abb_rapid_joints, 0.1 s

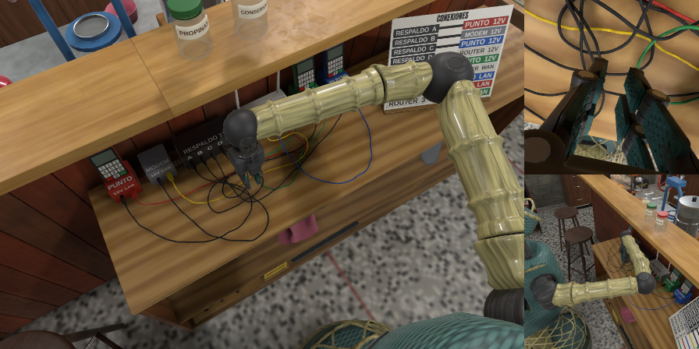R joints 99 33 83 105 -83 -87 78, 704 -34 97, -1 -1 -100, -11 -99 1, 21. Torso joints 522. Base. Camera 293 190 958, 40 -26 -88, -59 -81 -3
MoveAbsJ [99.0,33.1,83.2,105.4,-82.7,-86.8,77.9], vmax, fine, tool0;
g_MoveTo 20.6;
Set_torso [521.8];
Set_base [0.0,0.0,0.0];

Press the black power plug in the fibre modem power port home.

MoveAbsJ [97.9,26.7,83.9,101.4,-83.2,-86.3,80.4], vmax, fine, tool0;
Set_torso [526.5];
Set_base [-0.1,0.0,0.0];
